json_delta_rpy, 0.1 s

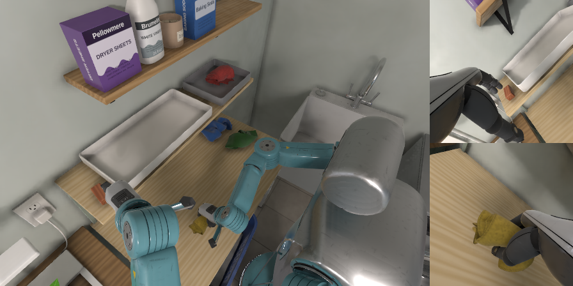R 419 140 918, 0 0 -100, 97 -24 0, 3, tips 17 41 122, 24 59 124, 4 60 124. L 503 340 1273, 26 -3 -97, -96 11 -26, 88, tips 15 5 124, 21 -99 125, 4 -98 126. Base. Camera 205 432 1787, 37 -55 -75, -81 -58 3

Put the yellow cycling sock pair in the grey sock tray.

{"right": {"position": {"x": 1.8, "y": -4.6, "z": 11.2}, "rotation": {"roll": 0.1, "pitch": -0.3, "yaw": 0.9}, "grip": 0.00}, "left": {"position": {"x": 0.5, "y": -0.2, "z": 0.1}}}
